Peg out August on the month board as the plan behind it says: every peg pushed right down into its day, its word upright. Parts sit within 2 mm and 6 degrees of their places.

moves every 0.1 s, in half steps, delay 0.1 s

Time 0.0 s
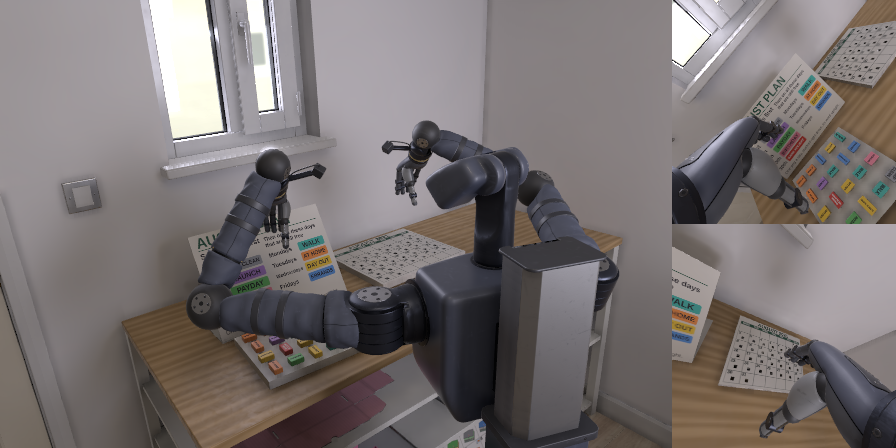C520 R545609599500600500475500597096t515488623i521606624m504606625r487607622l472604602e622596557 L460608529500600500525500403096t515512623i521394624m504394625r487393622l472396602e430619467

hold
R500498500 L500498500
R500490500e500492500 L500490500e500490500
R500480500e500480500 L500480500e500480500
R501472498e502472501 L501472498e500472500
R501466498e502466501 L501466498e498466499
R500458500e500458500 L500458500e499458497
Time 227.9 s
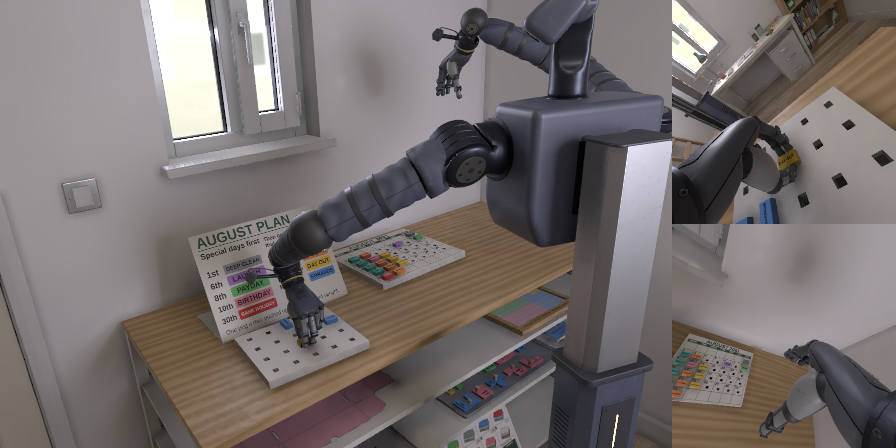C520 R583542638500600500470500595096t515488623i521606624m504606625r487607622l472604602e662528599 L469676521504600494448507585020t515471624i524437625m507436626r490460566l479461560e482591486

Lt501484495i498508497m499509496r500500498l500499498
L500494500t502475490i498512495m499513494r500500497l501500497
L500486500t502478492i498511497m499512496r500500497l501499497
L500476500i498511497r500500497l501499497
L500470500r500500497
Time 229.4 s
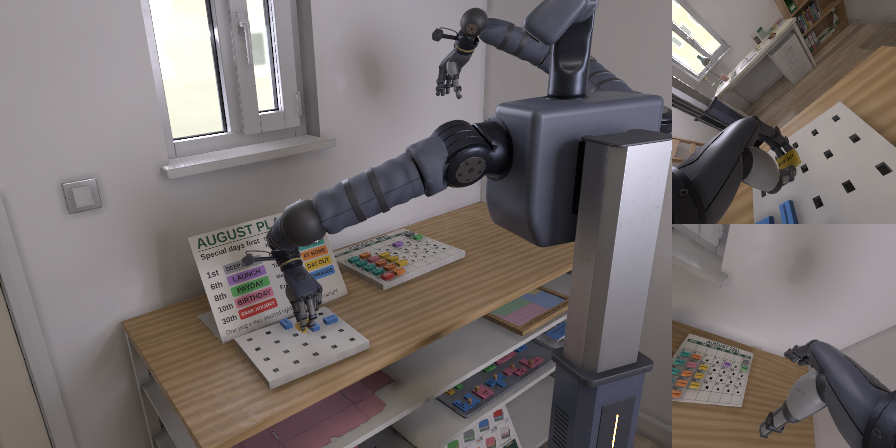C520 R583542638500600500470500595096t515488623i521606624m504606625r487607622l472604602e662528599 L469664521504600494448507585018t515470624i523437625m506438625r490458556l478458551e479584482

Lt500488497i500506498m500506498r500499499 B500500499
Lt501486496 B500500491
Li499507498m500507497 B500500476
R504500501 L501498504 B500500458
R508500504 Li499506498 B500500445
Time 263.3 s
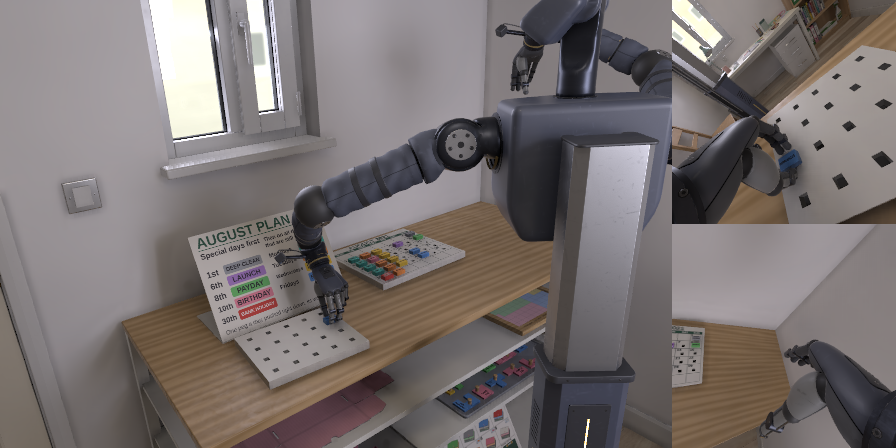C520 R637542640500600500505500600096t515488623i521606624m504606625r487607622l472604602e698528576 L485676547504600494448507585024t515473624i523433625m507434625r490460566l479461559e483586510

Lt500497500i500504500m500504500
Lt500497500
Lt500496499i500502500m499503499
Lt501481494i499508497m499510496r500500498l500500498
Lt503470488i498514495m499515493r500500497l501500497
L500494500t503474490i498512496m499513494r500500497
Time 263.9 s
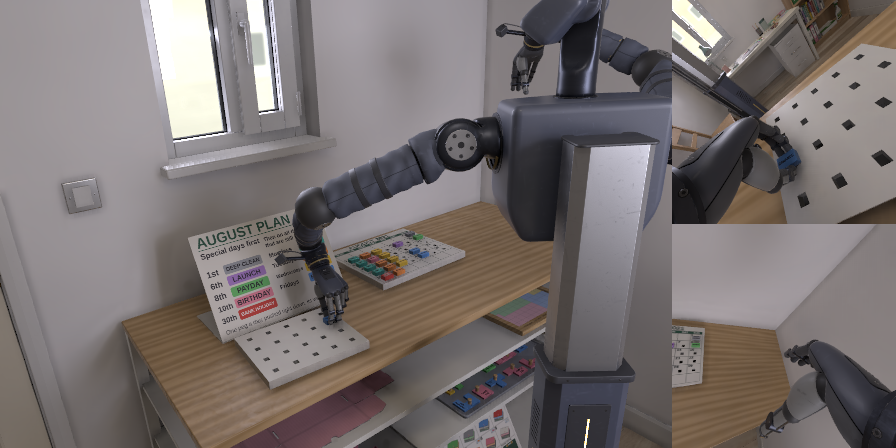C520 R637542640500600500505500600096t515488623i521606624m504606625r487607622l472604602e698528576 L485676547504600494448507585017t515469624i523437625m506437625r490460565l478461558e484586510

L502484499i498512496m499513494r500500497l501499498
L502476499t502477492m500512495r500500497l501500498
L501470502500498500500t502479493i499511497r500500497l500500498
L512464506500492500500t501481494i499510497m500511496r500500497l500500498
L527462515500484500500t501483494i500509497m499509496l500500498
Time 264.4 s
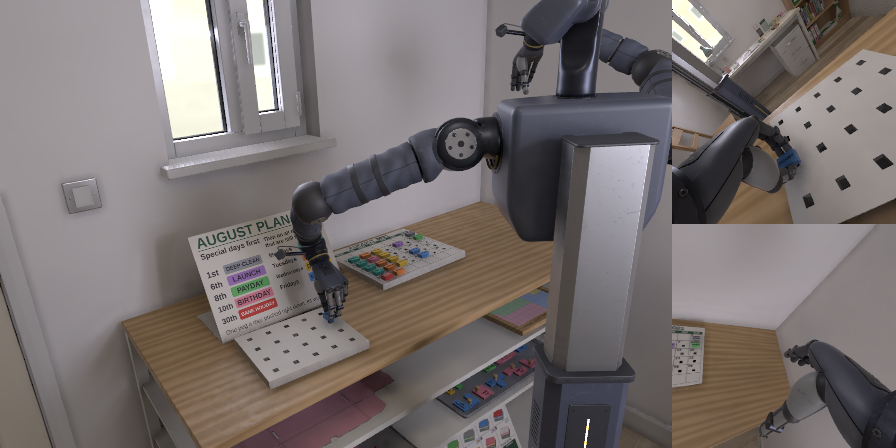C520 R637542640500600500505500600096t515488623i521606624m504606625r487607622l472604602e698528576 L485670547503600494447507584017t515469624i523437625m507438625r490460560l479460554e481580510

L544468527500470500500t501485495i500507498m499508497r500499497l500499498
L558476538500456500500t501487496i499506498m500507497l500499498
L570484550499446498500
L574492559499440498500r499499499l500499499
L572496566502438499500t501486496e508526501
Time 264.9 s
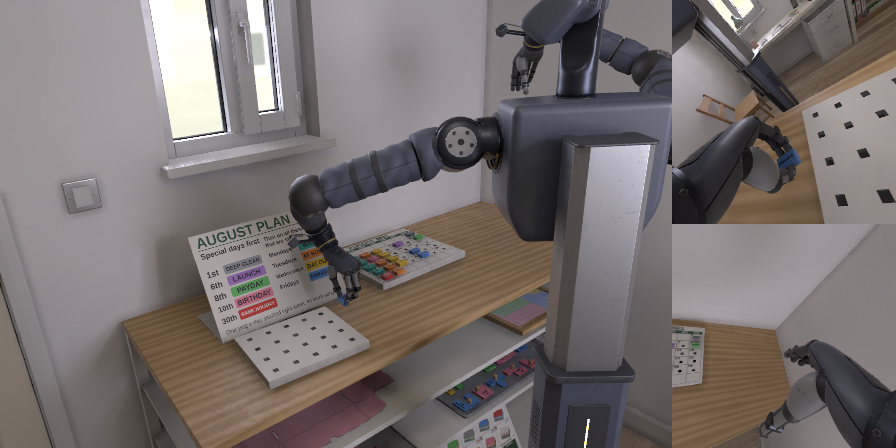C520 R637542640500600500505500600096t515488623i521606624m504606625r487607622l472604602e698528576 L498664555505600495423507564017t515470624i523437625m507438625r490459557l479459552e481579509

L566500568502438499500t501485495r500498499
L560500573502436499500m499508497
L555500576502436499500
L551500577501436502500i499507498
L547500580501436502500t501484495
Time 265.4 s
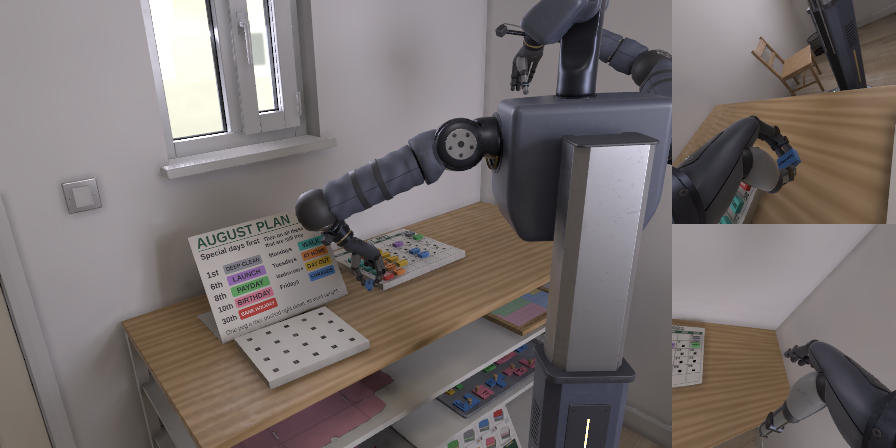C520 R637542640500600500505500600096t515488623i521606624m504606625r487607622l472604602e698528576 L517663576507600499400507505017t515469624i523437625m506438625r490457556l478458551e485589510

L541500582503436500500
L538500584503438500500
L535502584503438500500
L534502585503438500500
L530502581501442502500
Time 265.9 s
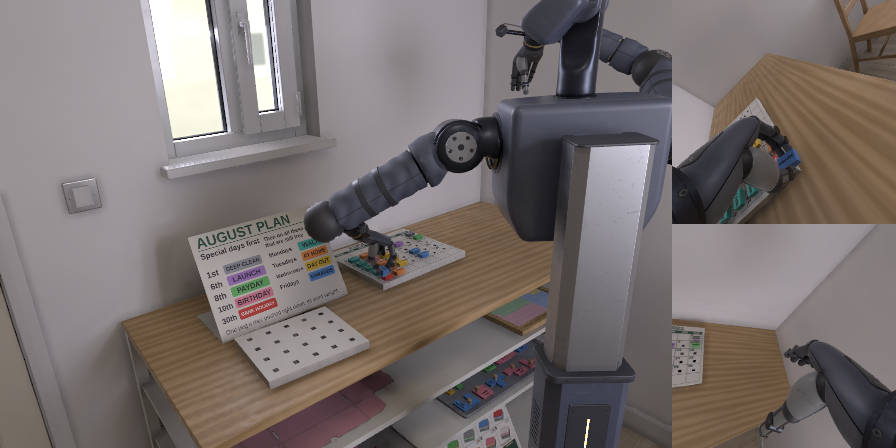C520 R637542640500600500505500600096t515488623i521606624m504606625r487607622l472604602e698528576 L527663599506600503415507448017t515469624i523437625m506438625r490457556l478458551e489597514

L526500576501446502500
L524500573503448500500
L524500573503450500500
L524500576501448502500
L525500580501444502500
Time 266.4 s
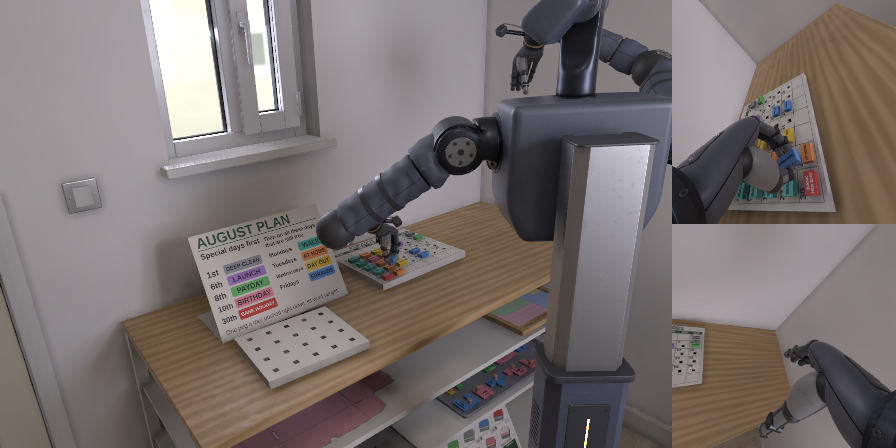C520 R637542640500600500505500600096t515488623i521606624m504606625r487607622l472604602e698528576 L534663617505600505446507416017t515469624i523437625m506438625r490457556l478458551e495604521

L527500586501440502500
L529500589501438504500
L530500591501436504500
L530502591500436503500
L534504588500436503500
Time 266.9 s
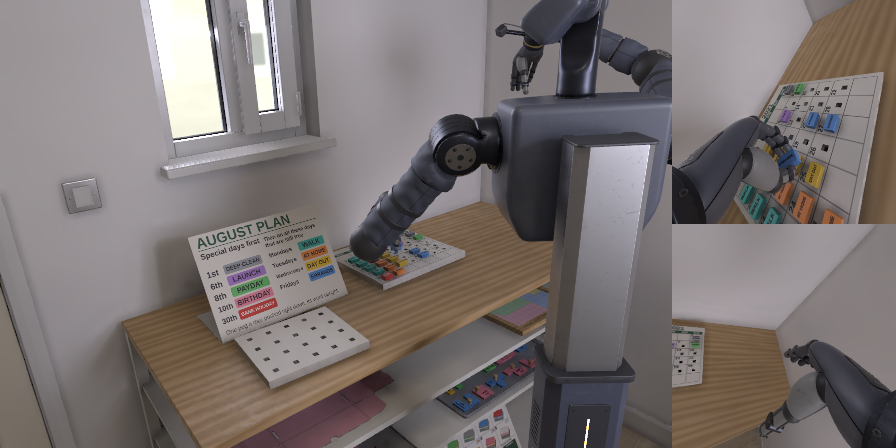C520 R637542640500600500505500600096t515488623i521606624m504606625r487607622l472604602e698528576 L541663640501600507498507400017t515469624i523437625m506438625r490457556l478458551e516619536

L535506587501438504500
L535510577501444504500
L532512564501452504500
L525512544501464504500t500485496
L515510526500478503500
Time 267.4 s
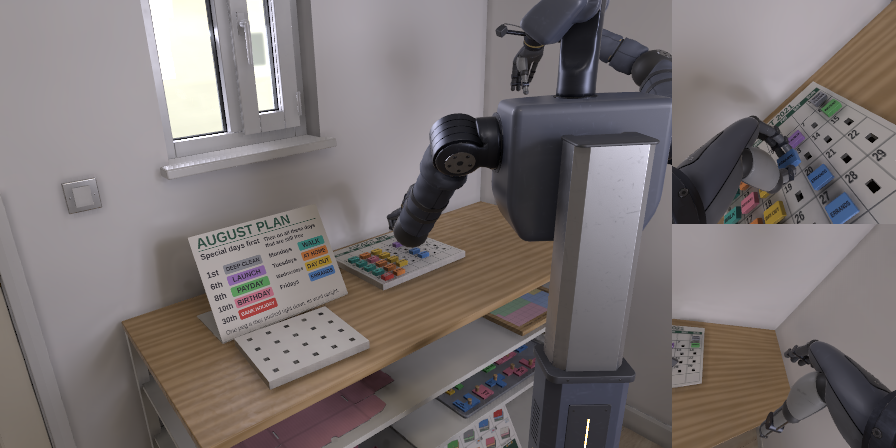C520 R637542640500600500505500600096t515488623i521606624m504606625r487607622l472604602e698528576 L550666662498600506549506413017t515469624i523437625m506438625r490457556l478458551e544619558

L506510511500490503500
L502508503
L499506498
hold
hold
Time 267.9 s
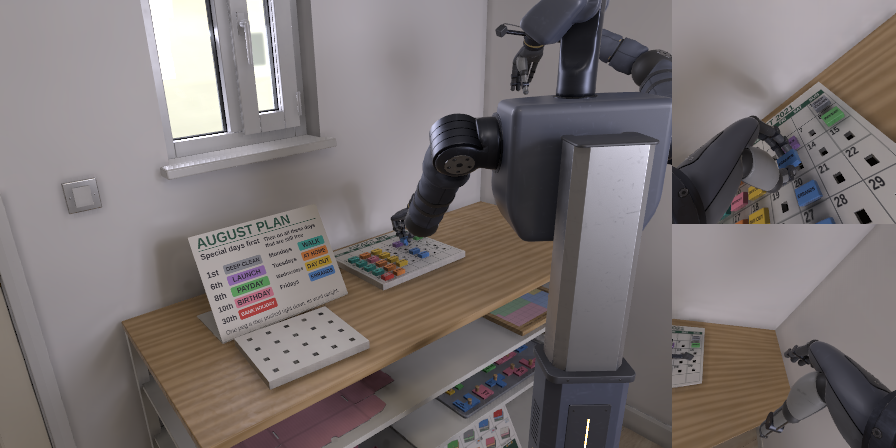C520 R637542640500600500505500600096t515488623i521606624m504606625r487607622l472604602e698528576 L552668665496600506558507419017t515470624i523437625m506438625r490457556l478458551e550616563

L500500500t500486496i500506498m500507497
L500502500
L500508500500502500500
L501516502500504500500
L500518500
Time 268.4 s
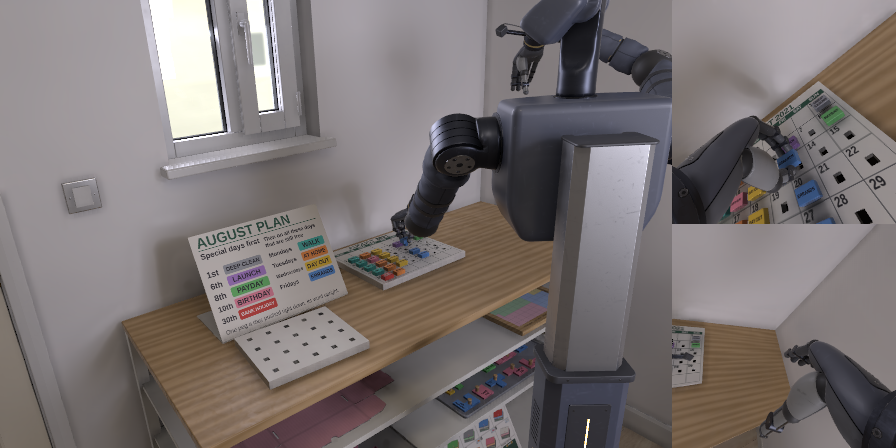C520 R637542640500600500505500600096t515488623i521606624m504606625r487607622l472604602e698528576 L552669665496600506557507418017t515470624i524437625m507437625r490457556l478458551e551616563

L500514500
L502514499
L502512499
L500508500
hold
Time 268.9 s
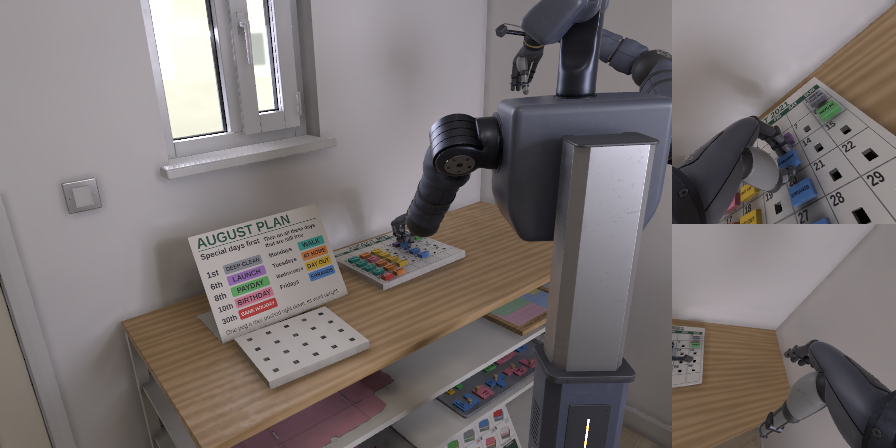C520 R637542640500600500505500600096t515488623i521606624m504606625r487607622l472604602e698528576 L552673665496600506556507418017t514470624i524437625m507437625r490457556l478458551e551615564

hold
hold
L500504500
L500510500t502486496
L500512500
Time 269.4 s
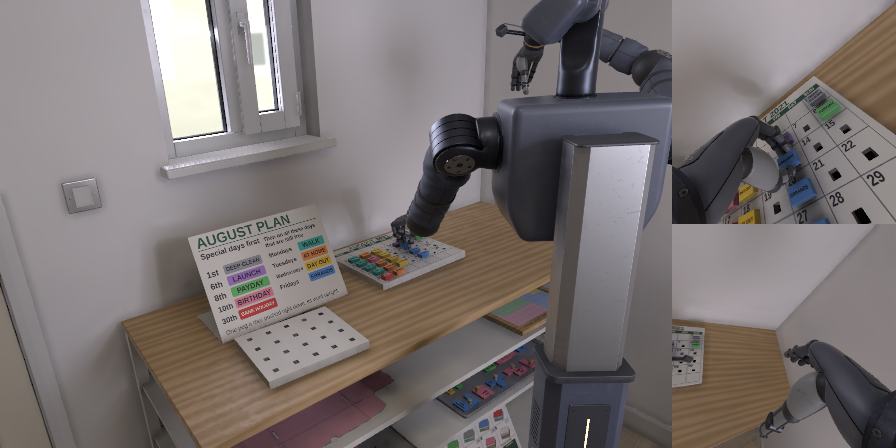C520 R637542640500600500505500600096t515488623i521606624m504606625r487607622l472604602e698528576 L552674665496600506556507418017t514470624i524437625m507437625r490457556l478458551e552615564

L500510500
L500508500
Lt501489497i499504499m499505498
Lt500496499i500501499m500502499
L500502500t500501500i500499500m500499500
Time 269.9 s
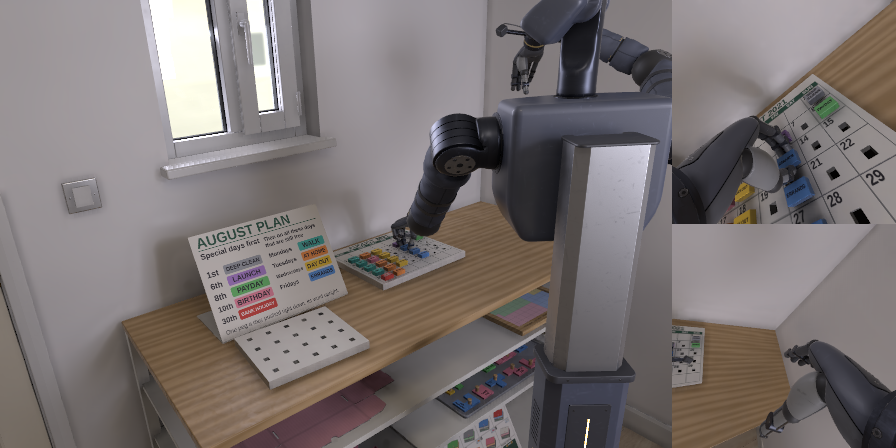C520 R637542640500600500505500600096t515488623i521606624m504606625r487607622l472604602e698528576 L552676666496600506556507418018t515470624i524437625m506437625r490457556l478458551e552615564

L500494500t500502500i500498500m500498500
L499486498t500503500i500497500m500497500
L500474500t500504500i500496500m500496500
L499466498i500498500m500496500r500501501l500501501
L491458495i500498500m500497500r500501502l501502503
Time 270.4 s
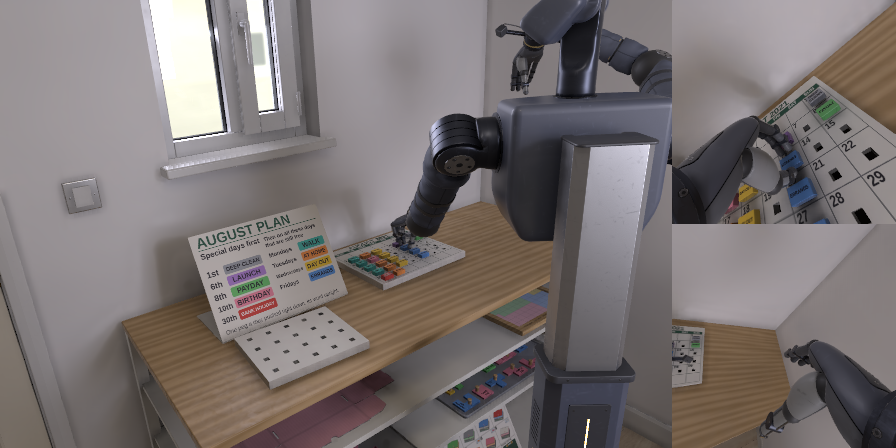C520 R637542640500600500505500600096t515488623i521606624m504606625r487607622l472604602e698528576 L552672666496600506556507418026t515474624i524433625m507433625r490457556l478458551e551616563

L480452488i500499501r500502506l500502505
L466448479r500501504
L454446470i500499500r500503504l500500502e451512473
L442446462500498500500r500502503l501500502e443510469
L435446457r500501503
